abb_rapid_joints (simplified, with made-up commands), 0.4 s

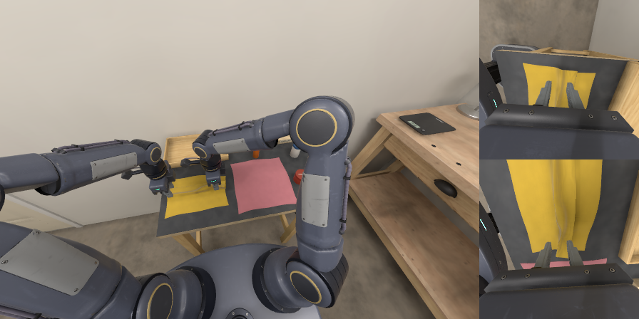R joints -29 39 11 98 -27 59 -36, 402 23 56, 0 0 -100, 100 1 0, 30. L joints -4 19 4 113 -27 54 -65, 401 203 56, 0 0 -100, 100 1 0, 30. Torso joints 449. Base. Head -10 50. Camera 48 -12 618, 63 -11 -77, -17 -98 0
T_ROB_R: MoveAbsJ [-28.5,39.1,10.9,98.4,-26.7,58.9,-35.6], v10, fine, tool0;
T_ROB_R: g_MoveTo 30.1;
T_ROB_L: MoveAbsJ [-3.6,18.6,3.9,113.0,-26.7,54.0,-65.4], v10, fine, tool0;
T_ROB_L: g_MoveTo 30.0;
Set_torso [448.8];
Set_base [0.0,0.0,0.0];
Set_head [-10.0,50.0];

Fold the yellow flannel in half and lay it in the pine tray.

T_ROB_R: MoveAbsJ [-28.6,38.6,11.1,98.1,-26.4,59.6,-35.8], v20, fine, tool0;
T_ROB_L: MoveAbsJ [-3.7,18.1,4.1,112.5,-26.3,55.1,-65.7], v20, fine, tool0;
Set_base [0.0,0.1,0.0];
Set_head [-9.8,50.0];
